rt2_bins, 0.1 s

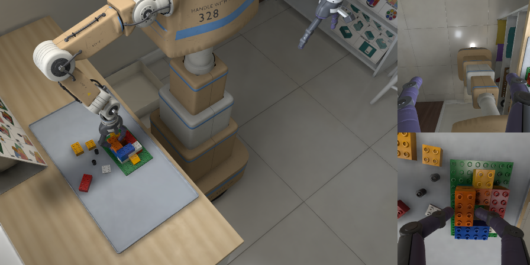R 75 -465 83, 0 0 -100, -3 100 0, 32, tips 0 -23 145, 0 25 147. L 383 143 538, 0 0 -100, 0 -100 0, 126, tips 0 75 146, 0 -74 147. Base. Camera 878 -799 1458, -39 38 -84, 62 78 6

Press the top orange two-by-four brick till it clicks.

0 128 128 130 128 128 128 231 128 131 128 128 125 128 128 128 128 128 128 128 0 128 128 128 128 128 128 128 128 128
